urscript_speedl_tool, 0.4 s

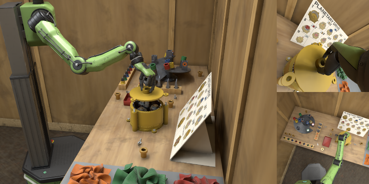R 29 584 1235, -11 98 -17, 83 0 -55, 21, tips 16 22 124, 16 71 126, 6 45 63, -10 43 55. Base. Camera 782, -1 44 90, 100 2 0

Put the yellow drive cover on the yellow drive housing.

speedl(in_tool([0.011, -0.002, 0.036, -0.01, -0.04, -0.07]), a=5)
rq_move(239)
set_thumb([0.000, 0.000, 0.000])
set_index([0.000, 0.000, 0.000])
set_middle([0.000, 0.000, 0.000])
set_ring([0.000, 0.000, 0.000])
set_base([0.000, 0.000, 0.000])
